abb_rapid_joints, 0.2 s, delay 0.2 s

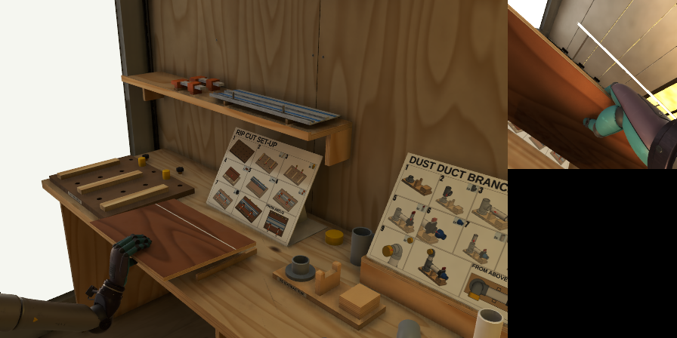R joints 69 95 57 71 -89 -82 -7, 661 -275 90, 98 3 22, -22 16 96, 7, tips 16 31 124, 22 54 124, 3 52 124, -12 50 121, -27 53 109. Torso joints 539. Base. Camera 63 -1423 811, 61 70 -37, 75 -66 -1
MoveAbsJ [68.7,94.5,57.4,71.4,-89.3,-81.6,-6.9], vmax, fine, tool0;
g_MoveTo 6.9;
Set_thumb [16.3,30.9,124.3];
Set_index [21.7,53.8,124.1];
Set_middle [3.4,51.8,124.1];
Set_ring [-11.9,50.3,121.5];
Set_little [-27.1,52.6,108.7];
Set_torso [539.3];
Set_base [0.0,0.0,0.0];

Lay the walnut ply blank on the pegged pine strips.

MoveAbsJ [66.0,96.6,59.8,76.8,-88.6,-83.5,-15.8], vmax, fine, tool0;
g_MoveTo 0.0;
Set_thumb [17.2,65.8,108.3];
Set_index [19.7,43.7,120.1];
Set_middle [4.4,47.7,122.1];
Set_ring [-11.4,46.3,119.5];
Set_little [-27.3,52.0,108.9];
Set_base [-0.1,0.1,0.0];
